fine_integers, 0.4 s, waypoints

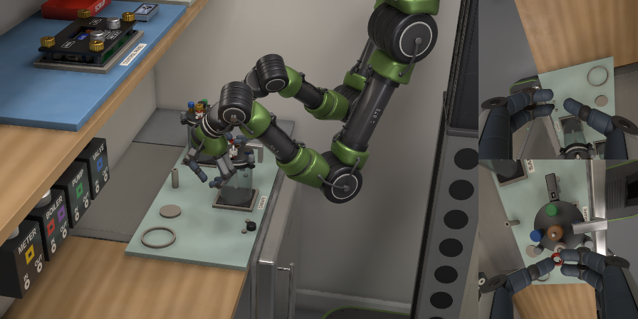R 487 134 221, 15 -2 -99, -98 10 -15, 6, tips 0 -13 129, 12 10 130, -12 10 130. L 487 399 247, 1 0 -100, 95 -33 1, 13, tips 0 16 129, 12 -15 131, -12 -15 130. Base. Camera 124 1795 1117, 18 -85 -49, -98 -21 0
48715,13357,22136,-20376,22582,-1730,616,0,-1311,12885,1152,1042,13034,-1151,989,13025,48658,39918,24658,25545,18196,41,1338,0,1571,12926,1152,-1493,13055,-1151,-1461,13049,0,0,0

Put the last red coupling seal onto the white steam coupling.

48777,13361,21881,-20390,22581,-1606,0,0,-1036,12752,1152,775,12931,-1151,779,12992,48673,39956,24643,25592,18123,36,1359,0,1450,12837,1151,-1365,13042,-1151,-1420,13043,-13,13,-1
